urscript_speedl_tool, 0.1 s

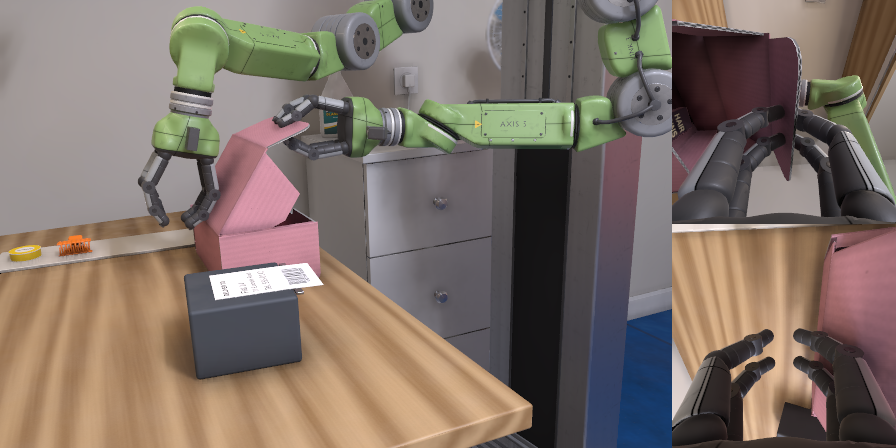R -247 216 872, -23 97 -9, 89 24 38, 21, tips 18 -19 147, 18 19 146, -18 19 147, -18 -19 146. L -83 102 929, -96 -7 -26, 7 -100 3, 0, tips 18 8 146, 18 -7 146, -18 -4 145, -18 10 147. Base. Camera 310, -1 27 96, 100 5 0

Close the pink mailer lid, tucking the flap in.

speedl(in_tool([0.000, 0.000, 0.000, 0.00, 0.00, 0.00]), a=5) # right
rq_move(211) # right
set_thumb([0.000, 0.000, 0.000]) # right
set_index([0.000, 0.000, 0.000]) # right
set_middle([0.000, 0.000, 0.000]) # right
set_ring([0.000, 0.000, 0.000]) # right
speedl(in_tool([-0.008, -0.046, -0.013, -0.49, -0.08, 0.01]), a=5) # left
rq_move(255) # left
set_thumb([0.000, 0.000, 0.000]) # left
set_index([0.000, 0.000, 0.000]) # left
set_middle([0.000, 0.000, 0.000]) # left
set_ring([0.000, 0.000, 0.000]) # left
set_base([0.000, 0.000, 0.00])
